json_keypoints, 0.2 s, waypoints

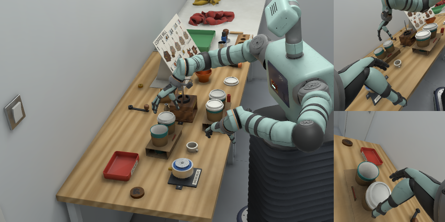R 544 -159 156, 1 12 -99, 100 -3 0, 81, tips 13 -11 103, 18 89 104, 3 90 105. L 386 116 161, -24 -24 -94, -71 71 0, 81, tips 12 11 103, 18 -89 104, 3 -90 105. Base. Camera 826 1443 1182, -15 -83 -54, -97 21 -6
{"right": {"points": [542.9, -174.2, 274.7, 493.7, -157.7, 155.3, 594.2, -161.1, 155.8], "thumb": [12.5, -10.9, 103.1], "index": [17.6, 88.9, 103.9], "middle": [3.2, 89.6, 105.2]}, "left": {"points": [415.1, 145.2, 274.1, 350.5, 151.5, 161.4, 421.6, 80.4, 161.5], "thumb": [12.4, 10.6, 102.9], "index": [17.6, -88.9, 103.9], "middle": [3.2, -89.6, 105.1]}, "base": [0.0, 0.0, 0.000]}

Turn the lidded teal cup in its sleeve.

{"right": {"points": [545.5, -175.0, 274.3, 494.2, -166.4, 155.0, 594.0, -154.0, 155.4], "thumb": [12.5, -11.3, 102.9], "middle": [3.2, 89.8, 105.5]}, "left": {"points": [415.3, 145.3, 274.1, 350.7, 151.7, 161.3, 421.8, 80.6, 161.4], "thumb": [12.5, 11.0, 102.9], "index": [17.3, -89.7, 103.9], "middle": [3.3, -90.3, 105.0]}}
